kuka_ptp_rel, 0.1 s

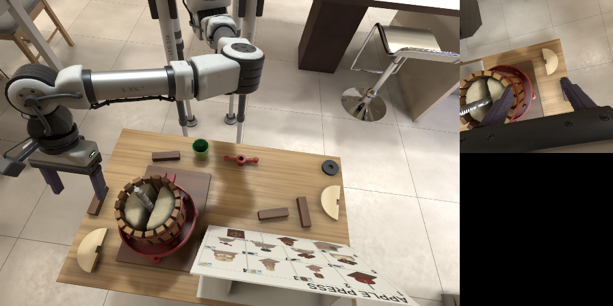R joints -13 105 80 89 95 90 -62, 776 -310 1009, 37 -9 -92, -24 -97 0, 84. Torso joints 564. Base. Camera 995 -36 1504, -49 9 -86, 11 99 4

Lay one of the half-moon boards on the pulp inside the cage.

PTP_REL {A1 1.83, A2 -1.10, A3 1.88, A4 -1.16, A5 2.26, A6 -1.82, A7 -0.89}
